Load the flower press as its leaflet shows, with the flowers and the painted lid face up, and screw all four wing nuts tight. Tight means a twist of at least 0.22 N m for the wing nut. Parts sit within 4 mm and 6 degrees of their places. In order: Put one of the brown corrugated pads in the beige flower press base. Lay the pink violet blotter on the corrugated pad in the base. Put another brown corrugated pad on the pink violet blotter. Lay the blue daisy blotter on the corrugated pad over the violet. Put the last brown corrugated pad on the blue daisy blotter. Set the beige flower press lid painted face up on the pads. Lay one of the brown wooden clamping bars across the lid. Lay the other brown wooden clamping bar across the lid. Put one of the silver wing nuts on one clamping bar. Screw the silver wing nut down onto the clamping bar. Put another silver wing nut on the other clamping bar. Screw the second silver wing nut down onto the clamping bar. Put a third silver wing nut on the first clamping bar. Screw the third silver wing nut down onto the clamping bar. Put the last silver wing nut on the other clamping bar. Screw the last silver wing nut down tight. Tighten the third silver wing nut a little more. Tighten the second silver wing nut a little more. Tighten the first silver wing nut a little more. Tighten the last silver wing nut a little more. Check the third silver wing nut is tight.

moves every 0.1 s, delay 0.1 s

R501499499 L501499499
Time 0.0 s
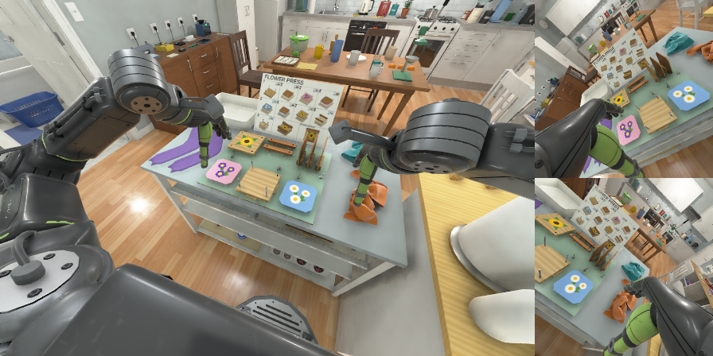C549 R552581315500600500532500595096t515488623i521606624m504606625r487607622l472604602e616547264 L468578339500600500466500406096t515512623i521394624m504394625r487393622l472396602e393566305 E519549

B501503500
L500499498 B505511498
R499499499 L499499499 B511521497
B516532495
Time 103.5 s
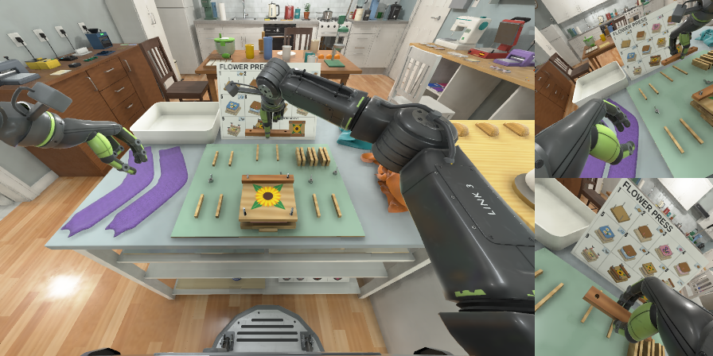C546 R499584378500600500499500600019t515527625i524562626m507561626r490541557l478542552e565545312 L424573327526597499500500400024t515472624i524433625m506433625r490460567l478461560e368555246 E500546

R501499438r499501499l500500499
R501500437
R501500438e517494495
R501499438
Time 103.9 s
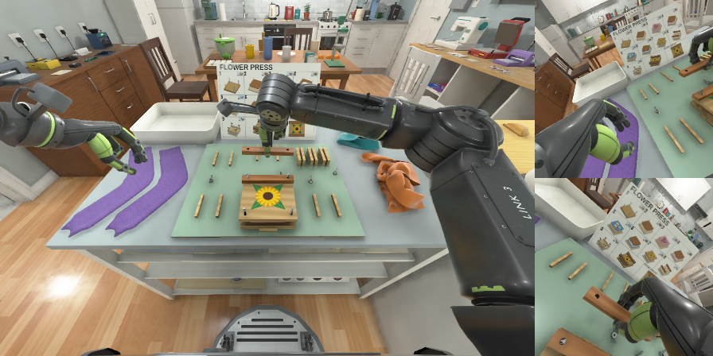C546 R499584355500600501499499600019t515527625i524562626m507561626r490542556l478542551e574544310 L424573327526597500500500400024t515472624i524433625m506433625r490460567l478461560e368555246 E500546

R501499437
R501499437
R501499438e497491499
R500500445e493484499
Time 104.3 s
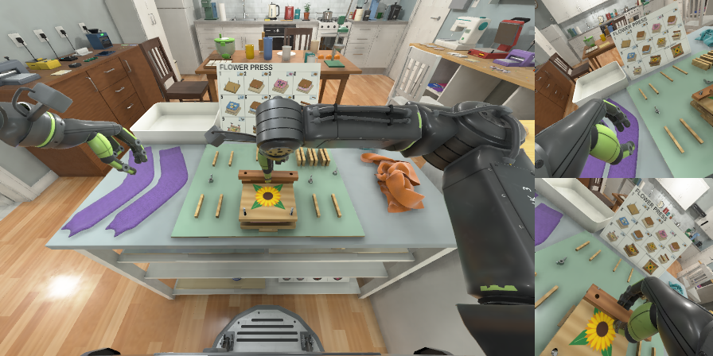C546 R500584326500600500499500600019t515527625i524562626m507561626r490542556l478542551e578541309 L424573327526597499500499400024t515472624i524433625m506433625r490460567l478461560e368555246 E500546

R500501455e491476497
R500506469e492476496
R500513483e494488498
R500511493
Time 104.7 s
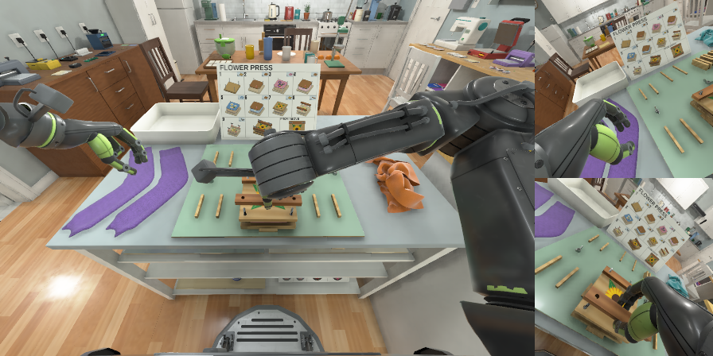C546 R500588312501600500499500600019t515527625i524562626m507561626r490542556l478542551e575533308 L424573327526597500500500400024t515472624i524433625m506433625r490460567l478461560e368555247 E500546

R501504498
R501500500
hold
hold
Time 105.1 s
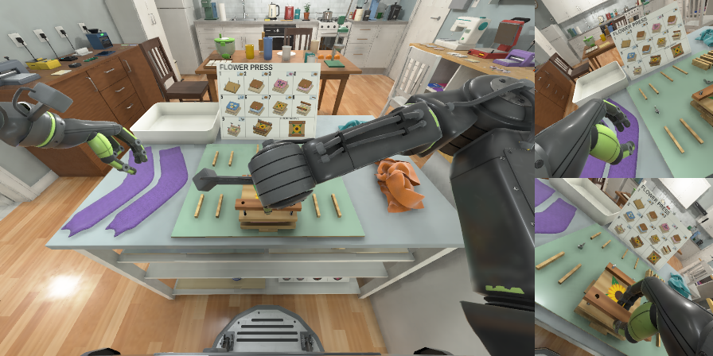C546 R500589312500600499499501600019t515527625i524562626m507561626r490542556l478542551e575533308 L424573327526597500500500400024t515472624i524433625m506433625r490460567l478461560e368555247 E500546

hold
R501501500501499498500
R501503501501499497500
R500505501501500498500
R500507500
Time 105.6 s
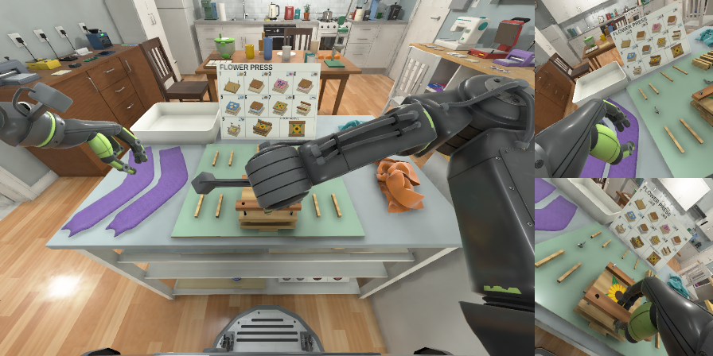C546 R500590312503600500498500600019t515527625i524562626m507561626r490542556l478542551e574533308 L424573327526597500500500400024t515472624i524433625m506433625r490460567l478461560e368555247 E500546

R501510499
R501513498
R501514499
R501514499
